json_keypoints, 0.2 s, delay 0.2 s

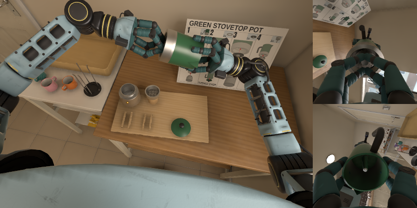R 482 -42 338, -1 97 24, 22 24 -95, 73, tips 19 -44 131, 19 45 131, -19 46 131, -19 -44 131. L 480 46 362, 2 -96 -29, 2 -29 96, 0, tips 19 4 128, 19 -5 127, -19 -5 127, -19 5 127. Base. Head 8 62. Camera 118 10 674, 46 7 -88, 14 -99 0
{"right": {"points": [483.9, -158.3, 308.5, 472.0, -53.2, 381.9, 492.3, -30.7, 293.9], "thumb": [18.9, -43.9, 130.9], "index": [18.6, 45.4, 131.2], "middle": [-18.6, 45.8, 131.3], "ring": [-18.6, -43.9, 131.0]}, "left": {"points": [477.3, 161.2, 396.8, 480.1, 43.5, 371.6, 479.7, 49.3, 352.4], "thumb": [18.6, 4.5, 127.8], "index": [18.6, -5.4, 127.0], "middle": [-18.6, -4.5, 127.0], "ring": [-18.6, 5.4, 127.2]}, "base": [0.0, 0.0, 0.000], "head": [0.140, 1.082]}

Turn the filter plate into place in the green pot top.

{"right": {"points": [484.6, -158.5, 308.2, 475.4, -52.3, 375.8, 490.1, -32.6, 301.6], "thumb": [17.8, -11.1, 125.8], "index": [22.6, -3.7, 117.3], "middle": [-14.6, -3.2, 117.3], "ring": [-14.6, 4.0, 116.0]}, "left": {"points": [476.6, 148.3, 392.5, 479.0, 30.6, 367.4, 479.3, 36.4, 348.3], "thumb": [18.6, 1.7, 126.4], "index": [18.6, 0.1, 123.8], "middle": [-18.6, 1.2, 123.8], "ring": [-18.6, -0.7, 123.9]}}
